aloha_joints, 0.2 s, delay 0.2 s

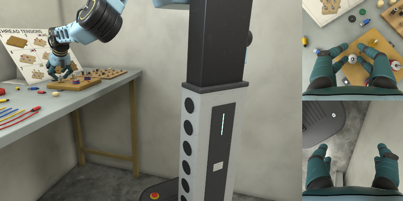R joints -11 5 -11 25 -52 -1 89, 134 -260 528, 22 -1 -98, 88 -42 20, 112, tips 19 -66 131, 19 66 131, -19 66 131, -19 -66 131. L joints -36 26 30 110 43 -47 81, 377 490 901, 64 10 -77, 15 -99 0, 19, tips 19 18 131, 19 -17 131, -19 -18 131, -19 18 131. Torso joints 830. Base. Camera -653 503 1076, 86 -40 -31, -42 -91 -1
[-0.625, 0.461, 0.523, 1.924, 0.751, -0.823, 1.413, 0.17, 0.019, 0.018, 0.131, 0.019, -0.017, 0.131, -0.019, -0.018, 0.131, -0.019, 0.018, 0.131, -0.200, 0.086, -0.200, 0.440, -0.907, -0.021, 1.560, 1.00, 0.019, -0.066, 0.131, 0.019, 0.066, 0.131, -0.019, 0.066, 0.131, -0.019, -0.066, 0.131, 0.830, 0.000, 0.000, 0.000]

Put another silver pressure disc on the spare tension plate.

[-0.616, 0.455, 0.506, 1.894, 0.749, -0.797, 1.397, 0.18, 0.019, 0.019, 0.131, 0.019, -0.018, 0.131, -0.019, -0.012, 0.129, -0.019, 0.012, 0.130, -0.201, 0.085, -0.198, 0.440, -0.908, -0.021, 1.560, 1.00, 0.019, -0.066, 0.131, 0.019, 0.066, 0.131, -0.019, 0.066, 0.131, -0.019, -0.066, 0.131, 0.830, 0.000, 0.000, 0.000]
